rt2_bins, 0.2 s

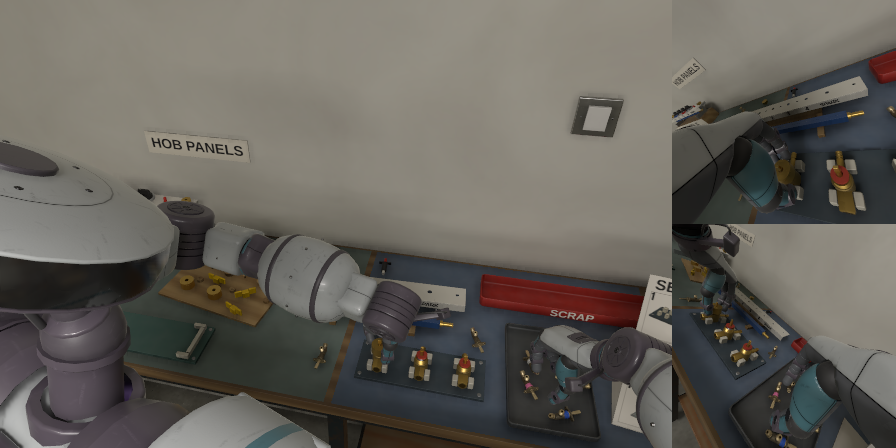R 689 -324 97, 3 12 -99, 70 70 11, 28, tips 21 24 153, 22 91 155, 9 54 93. L 619 -3 61, 1 -1 -100, -65 -76 0, 39, tips 21 -28 153, 33 -88 155, 9 -88 154. Base. Camera -62 -386 954, 66 47 -59, 56 -83 -3

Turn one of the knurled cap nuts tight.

0 128 128 128 128 128 128 196 128 128 128 128 128 128 128 128 128 128 128 128 128 128 128 171 128 128 128 128 128 128 128 128 128 128 128 128
